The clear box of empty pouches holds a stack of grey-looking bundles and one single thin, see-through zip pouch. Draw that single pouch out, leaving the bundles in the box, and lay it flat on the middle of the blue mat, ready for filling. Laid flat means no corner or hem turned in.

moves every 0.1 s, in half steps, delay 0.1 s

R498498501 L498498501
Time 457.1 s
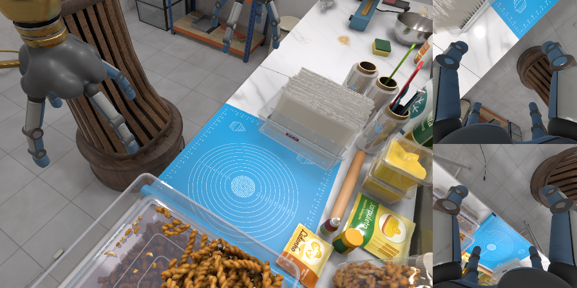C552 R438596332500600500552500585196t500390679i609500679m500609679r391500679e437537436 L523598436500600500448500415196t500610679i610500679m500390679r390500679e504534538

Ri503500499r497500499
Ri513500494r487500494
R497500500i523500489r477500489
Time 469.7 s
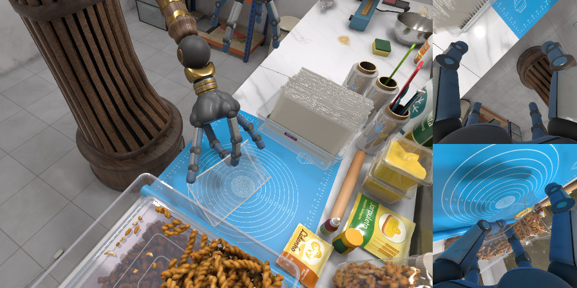C552 R512633338538563432552425459000t500492679i615500677m500509680r374500673e434533458 L523598436500600500448500415196t500610679i610500679m500390679r390500679e504534538

R470530521492500486500
R478522518496500491500
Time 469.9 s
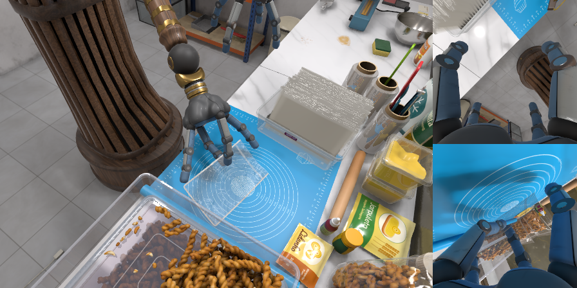C552 R508638341542558430546420462000t500492679i615500677m500509680r374500673e428537460 L523598436500600500448500415196t500610679i610500679m500390679r390500679e504534538

R485510510497500495500
hold
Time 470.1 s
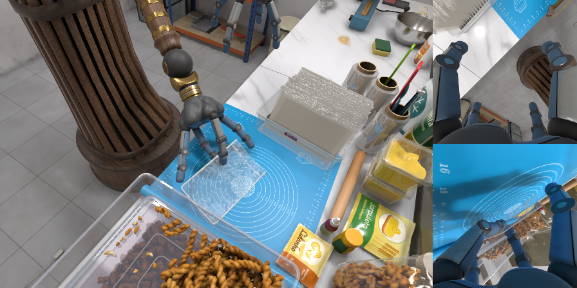C552 R506640343544555429543418463000t500492679i615500677m500509680r374500673e425539460 L523598436500600500448500415196t500610679i610500679m500390679r390500679e504534538

hold
hold
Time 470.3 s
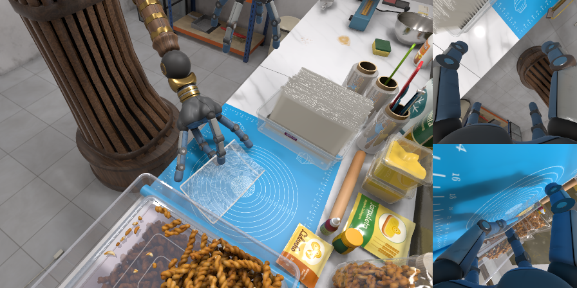C552 R505641344544554428542417464000t500491679i615500677m500509680r374500673e425539460 L523598436500600500448500415196t500610679i610500679m500390679r390500679e504534538

hold
hold
R500500500
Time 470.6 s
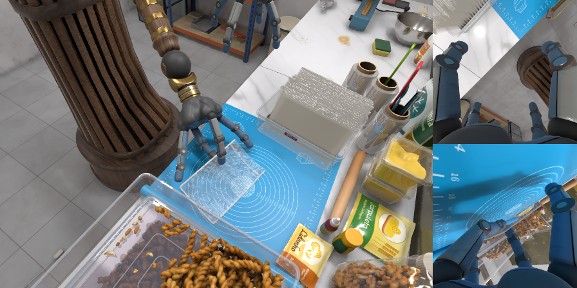C552 R505641344544554428542417464000t500491679i615500677m500509680r374500673e425539460 L523598436500600500448500415196t500610679i610500679m500390679r390500679e504534538

hold
hold
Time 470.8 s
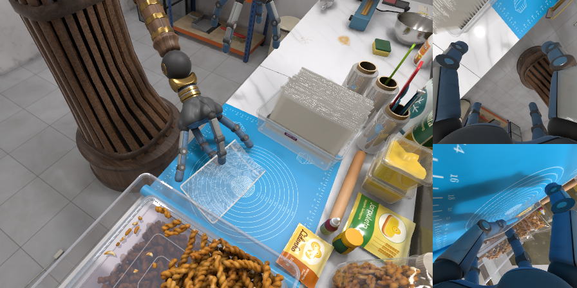C552 R506641344544554428542417464000t500491679i615500677m500509680r374500673e425539460 L523598436500600500448500415196t500610679i610500679m500390679r390500679e504534538

hold
Rt500510494i503500499m500484490r495500496
Rt500503496i514500493m500493494r490500493
Rt500496499i522500487m500503498r483500487
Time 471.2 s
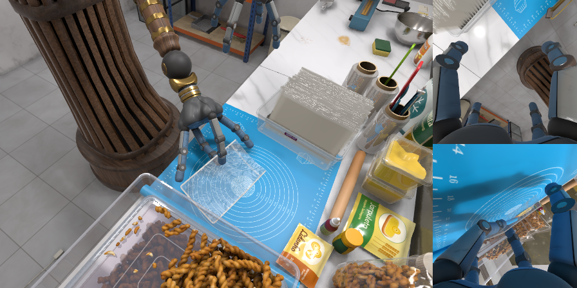C552 R506641344544554428542417464000t500491679i616500677m500509680r374500673e425539460 L523598436500600500448500415196t500610679i610500679m500390679r390500679e504534538

R497498500t500493500i521500487m500506499r484500488
Rt500493501i518500487m500507501
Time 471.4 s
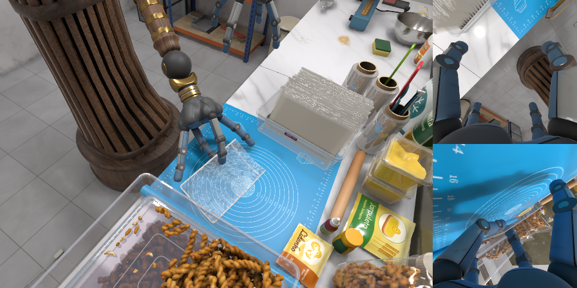C552 R506641344544554428542417464000t500491678i627500671m500510678r368500669e425539460 L523598436500600500448500415196t500610679i610500679m500390679r390500679e504534538

Ri512500491
Rt500499500m500502501r495500496
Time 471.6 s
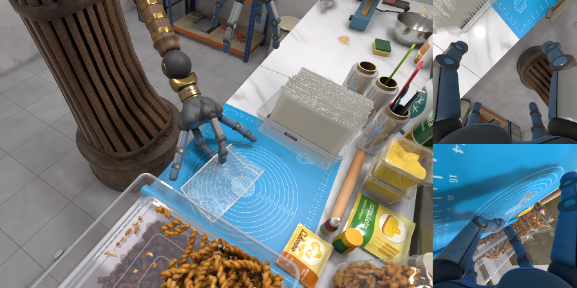C552 R506641344544554428542417464011t500485679i641500662m500515679r358500662e425539460 L523598436500600500448500415196t500610679i610500679m500390679r390500679e504534538

Rr496500496
R489496505t500499500m500501500r497500497
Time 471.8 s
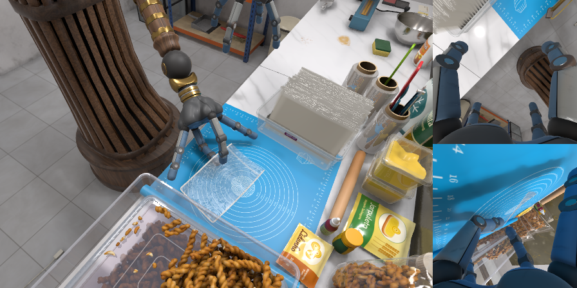C552 R506641344544554428542417464013t500484679i646500658m500516679r357500660e425539460 L523598436500600500448500415196t500610679i610500679m500390679r390500679e504534538

R477490516
R463482528t500496500m500504500
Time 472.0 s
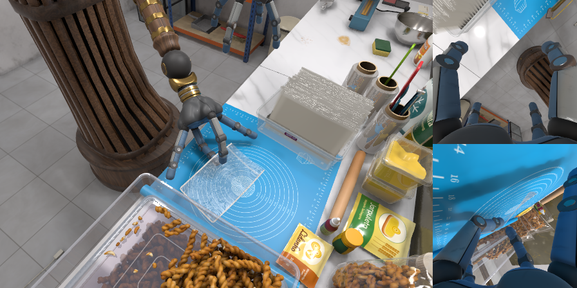C552 R505640344544554428542417464013t500484679i645500659m500516679r355500658e422539463 L523598436500600500448500415196t500610679i610500679m500390679r390500679e504534538

R453470538
R451452539t500496500m500505500
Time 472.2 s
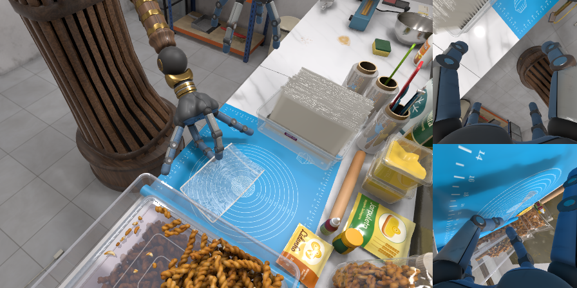C552 R500638348545554429542417464017t500482679i645500659m500518679r354500658e416540469 L523598436500600500448500415196t500610679i610500679m500390679r390500679e504534538

R452436536t500494500m500506500e448490565
R457426533t500496500e456482563
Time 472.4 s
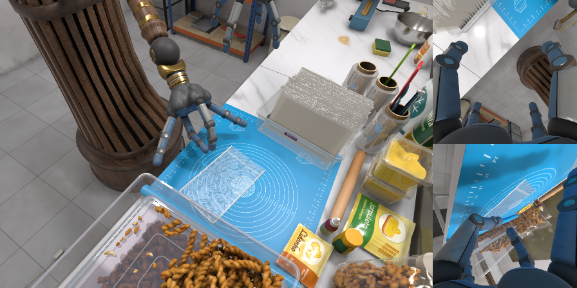C552 R497634352545554429542417464020t500480679i645500659m500519679r354500658e412540472 L523598436500600500448500415196t500610679i610500679m500390679r390500679e504534538

R465422527t500492500m500509500e463480555
R471426518t500488500m500513500e473480546
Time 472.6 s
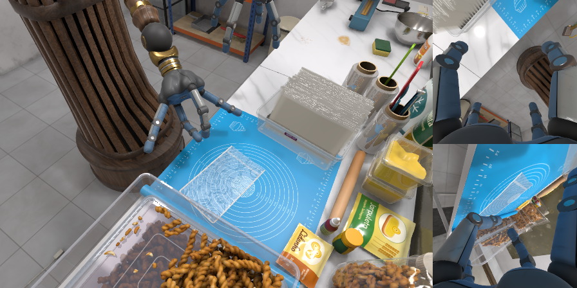C552 R491623356545554429542417464028t500476679i645500659m500523679r354500658e402538482 L523598436500600500448500415196t500610679i610500679m500390679r390500679e504534538

R478438513t500484500m500517500e484482536
R486456508t500484500m500517500e494486523
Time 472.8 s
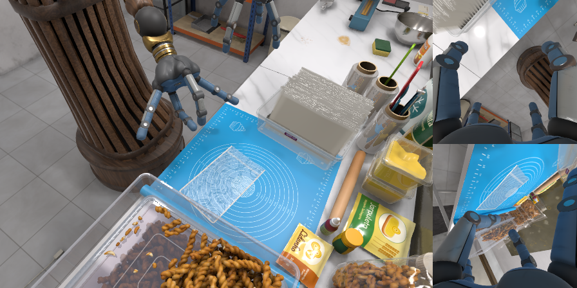C552 R489617358545554429542417464038t500471679i645500659m500528679r354500658e401537485 L523598436500600500448500415196t500610679i610500679m500390679r390500679e504534538

Re505492511
R497496500
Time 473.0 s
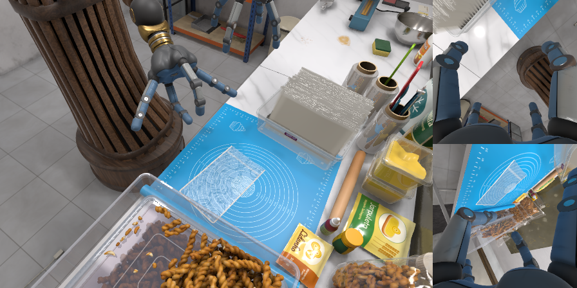C552 R488612359545554429542417464063t500458679i645500659m500541679r354500658e399536488 L523598436500600500448500415196t500610679i610500679m500390679r390500679e504534538

hold
hold
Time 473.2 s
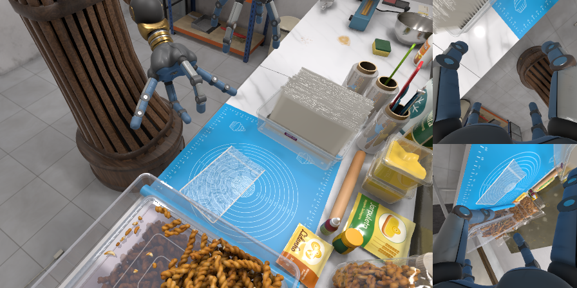C552 R488612359544554429542417464070t500455679i645500659m500545679r354500658e399535488 L523598436500600500448500415196t500610679i610500679m500390679r390500679e504534538

hold
hold
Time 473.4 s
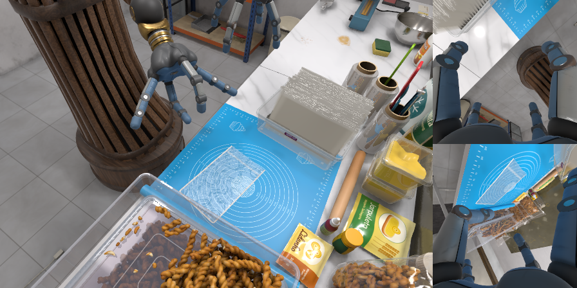C552 R488612359544554428542417464070t500455679i645500659m500545679r354500658e399535488 L523598436500600500448500415196t500610679i610500679m500390679r390500679e504534538

hold
hold
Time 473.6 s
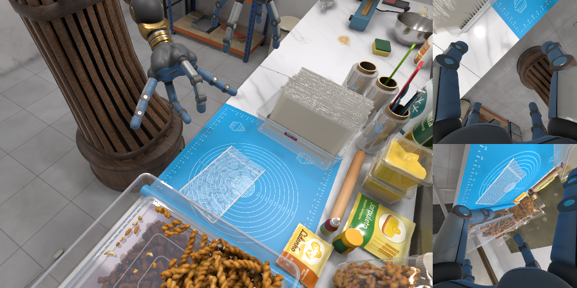C552 R488612359544554428542417464071t500455679i645500659m500545679r354500658e399535488 L523598436500600500448500415196t500610679i610500679m500390679r390500679e504534538

hold
hold
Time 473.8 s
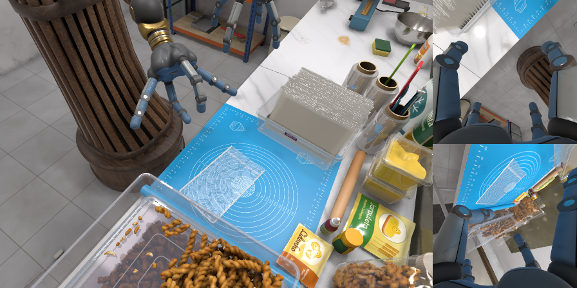C552 R488612359544554428542417464071t500455679i645500659m500545679r354500658e399535488 L523598436500600500448500415196t500610679i610500679m500390679r390500679e504534538

hold
hold
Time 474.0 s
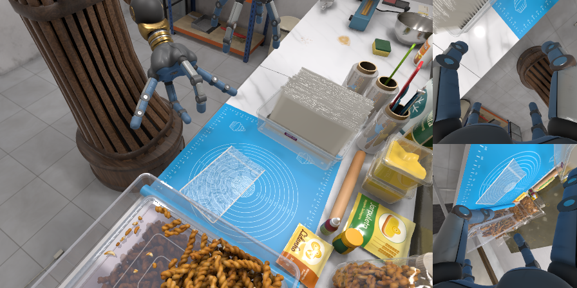C552 R488612359544554428542417464071t500455679i645500659m500545679r354500658e399535488 L523598436500600500448500415196t500610679i610500679m500390679r390500679e504534538

done
